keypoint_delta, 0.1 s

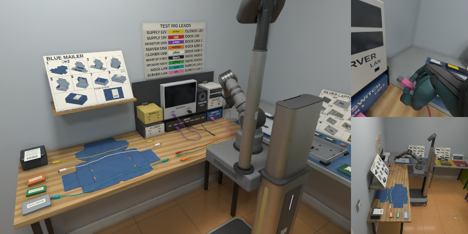R 387 636 1615, -32 82 46, 83 1 55, 4, tips 16 27 90, 15 49 92, 6 38 53. Base. Camera 753, 0 40 92, 100 1 0

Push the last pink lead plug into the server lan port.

R489492514507499508501498501t501517491i504483488m500500500 B500500500
